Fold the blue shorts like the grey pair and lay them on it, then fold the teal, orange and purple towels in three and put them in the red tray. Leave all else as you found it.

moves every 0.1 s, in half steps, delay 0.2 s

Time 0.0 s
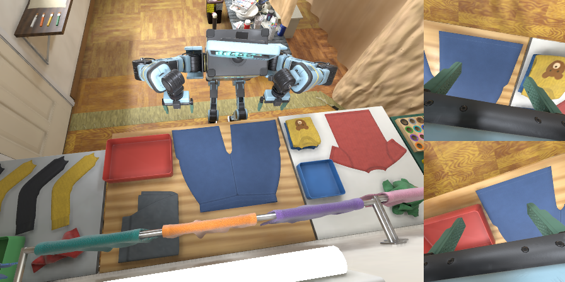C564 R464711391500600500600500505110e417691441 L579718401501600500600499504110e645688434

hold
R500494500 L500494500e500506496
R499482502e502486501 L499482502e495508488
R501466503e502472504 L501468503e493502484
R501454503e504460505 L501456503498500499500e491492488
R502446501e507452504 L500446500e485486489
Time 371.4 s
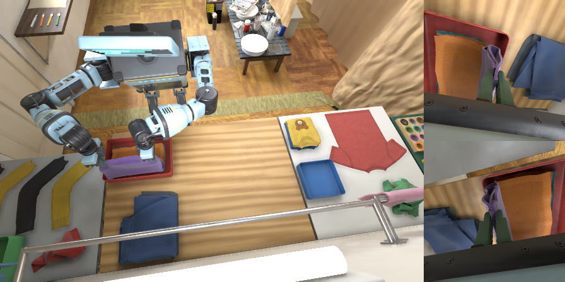C564 R381721326502599486487514598007e318682377 L435721333502599486513486402007e497678384

R495524541 L497524542497500498500
R495524536498500499500 L497526537
R495526536497500498500 L495526536498500499500
R495528536 L495526536497500501500
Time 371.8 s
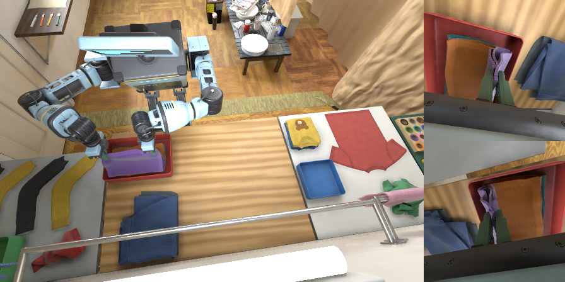C564 R380726336502598482487518598007e311684381 L434726343502598482512482402007e503679385

R495528536497500501500 L495528536497500501500
R496530535 L497530533498500499500
R495532532 L495532532
R496534530 L495534532e504506500
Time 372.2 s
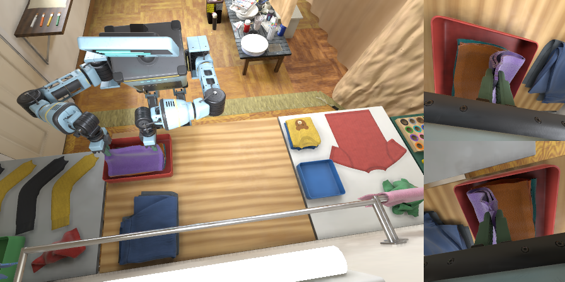C564 R379731343503598480487520597007e307687385 L433731350502598480513480403007e506682385

R496534530 L496536530e503512499
R496536528503500499500 L496534528502500501500e501516498
R495536525 L497536526504500500500
R497534521503500499500 L498534520
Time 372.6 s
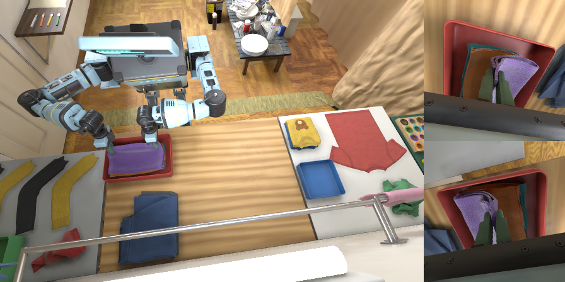C564 R378739350503598480487521597007e304690388 L432739357503598479513479403007e507685385

R497530517503500502500 L497530517503502499500
R497528512 L499528513504502500500
R499522509504500500500 L499524509504500500500
R500518507 L499518506
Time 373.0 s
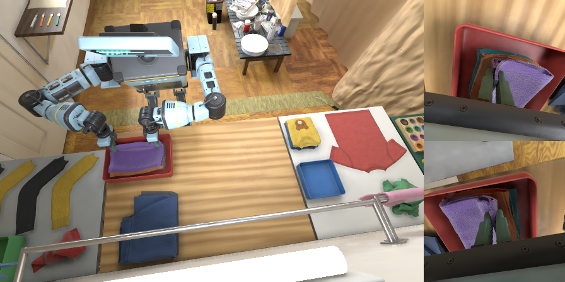C564 R377746355502598482487518597007e302693389 L431746362503598482513481403007e507689385

R500514504503500499500e503498499 L499512506502500501500
L501506503
L502502501
hold
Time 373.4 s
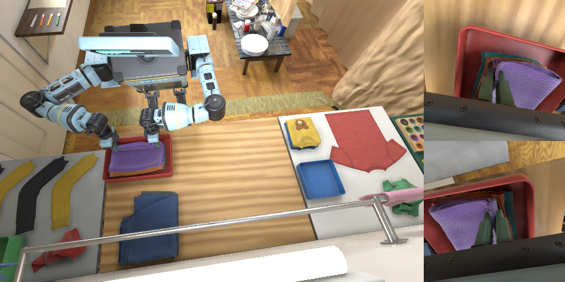C564 R377750356502599484487516598007e302694389 L431750363502599484513484402007e507691384

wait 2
L500500500
hold
R500500500502500501500 L500500500503500499500
R499502502
R499502502503500502509 L499502502504500500509
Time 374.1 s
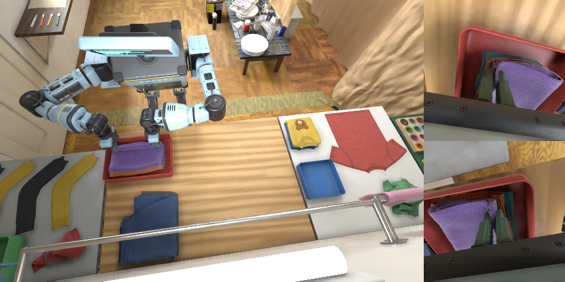C564 R377750356502599484487516598007e302694389 L431750364502599484513484402007e507692384

R500502504506500501500 L500502504506500501500
R501500505509500501516 L501502505508500502518
R500500507509500501500 L500500507509500501500
R500500507509500501510 L499500509511500502510
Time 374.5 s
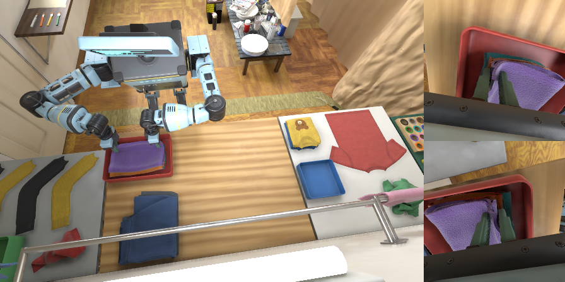C564 R377751357502599488487512598023e303694389 L431750364502599488513488402023e507692384

R498500511511500502500 L498500511511500502500
R497500512511500502503 L497500512511500502503
R498500511511500502500 L497500510509500501500
R499500506509500501500 L499500506508500502500
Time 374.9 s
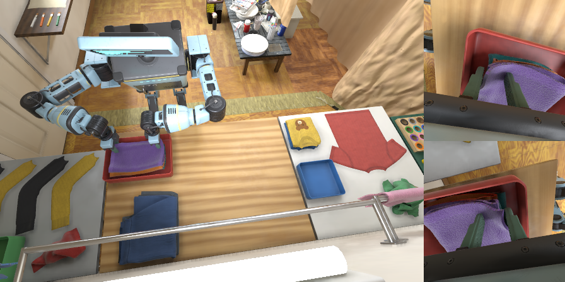C564 R377751359501600495487505599040e303694388 L431750366501600495513495401040e507693384

hold
hold
hold
R500490500 L500490500
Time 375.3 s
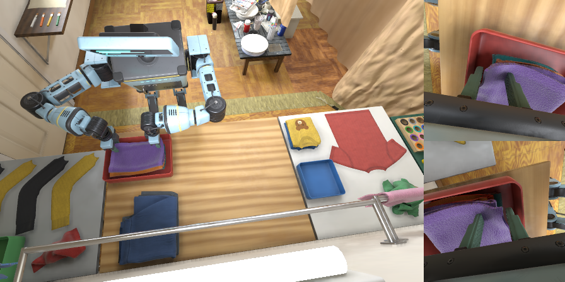C564 R377751360500600500487500599040e304694387 L431750367500600500513500401040e507694384

R500478500 L500478500
R500464500 L500464500e496476500
R499452502 L498452499e497468501
R500444500 L497444501e495464501
R500440500500502500517 L501440503501500498517
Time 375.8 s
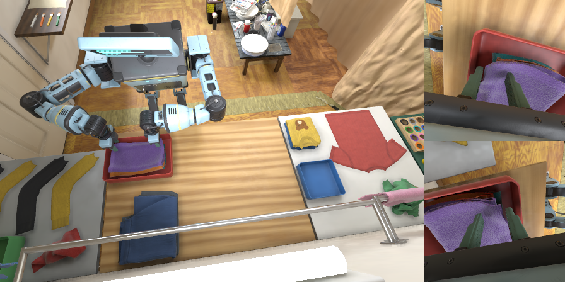C564 R377746360500600500487500599040e304693387 L431746367500600500513500401040e507692384

R500440504 L506438506
R498440511500500500526 L512440511500500500528
R497442517 L520442518
R496444519502500501514 L525444521500500500514
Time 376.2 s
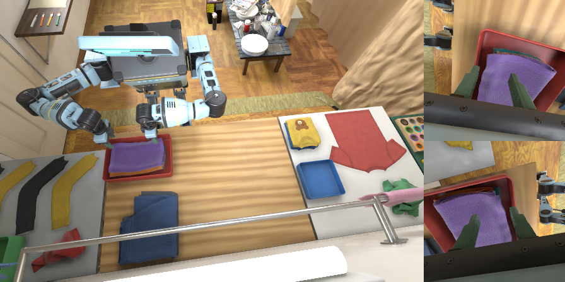C564 R377734361501600500488500599057e304688387 L431733368500600500513500401057e507684385

R495448520e499476506 L526448524
R494452522500500500512e498474508 L527452525500500500512e528472516
R493456524e496476511 L531454530
R492456526500500500509e494482510 L535456532500500500509
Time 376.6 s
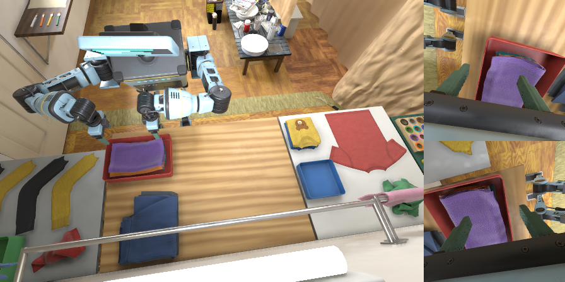C564 R376721364500600500487500599085e304683388 L436721372500600500513500401085e511679387

R492464526e495488509 L535464532
R492470523500500500505e494488510 L532468528503500499505e532474521
R492478518 L526478524e526474519
R494484515 L518486517500500500500e520486514
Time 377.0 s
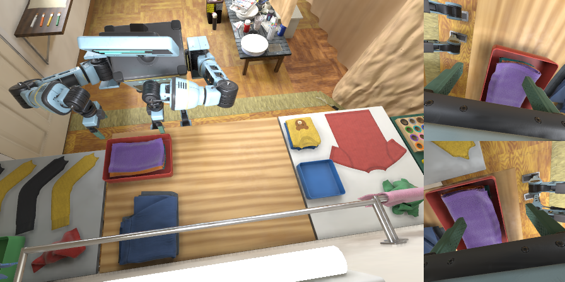C564 R374712370500600500487500599106e303679391 L443712378500600499513499401105e518673391

R498494508 L509494508
L503498502
hold
hold
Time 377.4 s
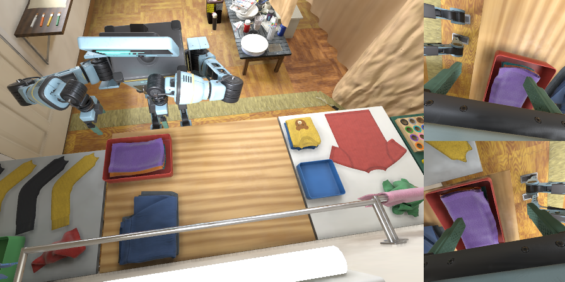C564 R373709373500600500487500599110e302677392 L447709382500600500513500401110e522670394

R500500500 L500500500
hold
hold
hold
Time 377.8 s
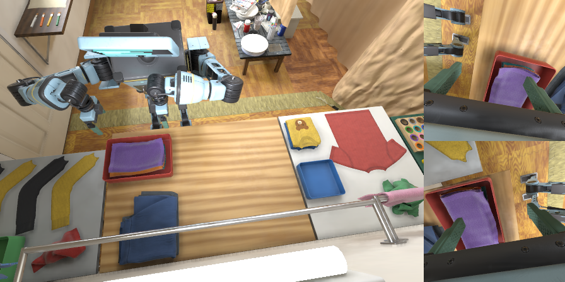C564 R373709373500600500487500599110e302677392 L447709382500600500513500401110e522670394

hold
hold
hold
hold
